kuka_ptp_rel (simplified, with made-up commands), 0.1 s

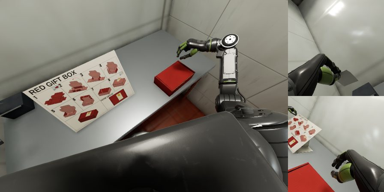R joints 24 41 15 82 94 -85 -51, 502 -362 998, 24 46 -86, 59 63 50, 10, tips 15 34 124, 24 59 125, 6 60 125, -10 40 66, -22 39 60. L joints -46 47 43 102 74 16 -15, 382 634 1018, 83 33 -45, -42 -17 -89, 0, tips 15 -39 124, 23 -49 125, 7 -52 125, -10 -42 57, -22 -41 52. Torso joints 445. Base. Head -15 61. Camera 83 -17 1396, 46 -13 -88, -26 -96 0

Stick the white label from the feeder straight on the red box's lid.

R: PTP_REL {A1 -0.04, A2 0.03, A3 0.09, A4 -0.12, A5 0.09, A6 -0.06, A7 -0.12}
L: PTP_REL {A1 0.05, A2 -0.19, A3 0.13, A4 0.24, A5 0.07, A6 -0.19, A7 -0.25}
SET_base({forward -1.2, left -4.7, turn_left 0.24})
